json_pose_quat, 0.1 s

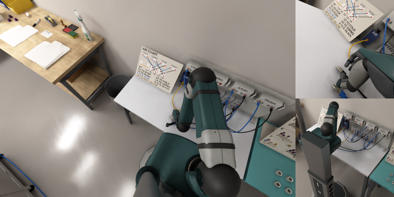R 359 188 880, -3 8 -100, 93 38 0, 13, tips 17 27 106, 17 67 108, 7 44 74. Base. Camera -6 205 1846, 38 22 -90, 50 -86 0
{"arm": {"position": [0.359, 0.188, 0.880], "rotation": [0.036, -0.557, -0.829, -0.027], "gripper": 0.013, "thumb": [0.017, 0.027, 0.106], "index": [0.017, 0.067, 0.108], "middle": [0.007, 0.044, 0.074]}, "base": [0.000, 0.000, 0.000]}

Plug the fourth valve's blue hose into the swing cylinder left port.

{"arm": {"position": [0.336, 0.145, 0.892], "rotation": [0.064, -0.636, -0.767, -0.058]}}
